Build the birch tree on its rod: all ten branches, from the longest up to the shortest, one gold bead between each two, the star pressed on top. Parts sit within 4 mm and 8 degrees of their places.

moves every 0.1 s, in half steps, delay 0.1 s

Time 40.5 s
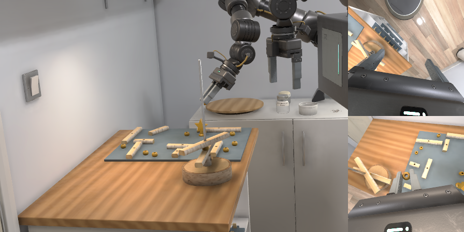C514 R519600700433571478469500595020e561515767 L573577613500600501534500406110e597499555

R496400441500468500500e533462526
R496400441500468500500e528466521
R496402441498468500500e525468511
R497404439498470500500
R495406435500470500500
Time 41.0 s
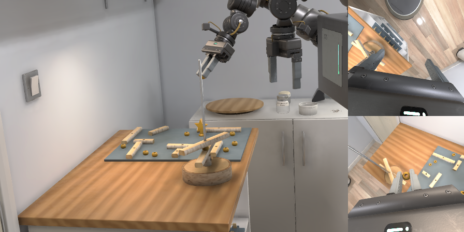C514 R519574685441571461444500583020e568506771 L573577613500600501534500406110e597499555

R494410427500472500500
R494420423500476500500
R494444425500484500500
R495468435500490500500
R495486451
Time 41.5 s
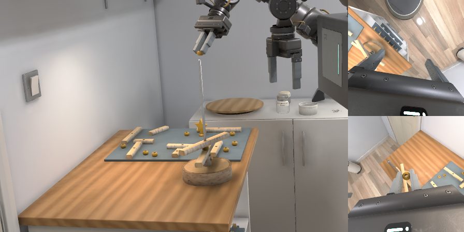C514 R518556669450571450429500570020e569501762 L573577613500600501534500406110e597499555

R497496472498498500500
R499500488
hold
hold
hold
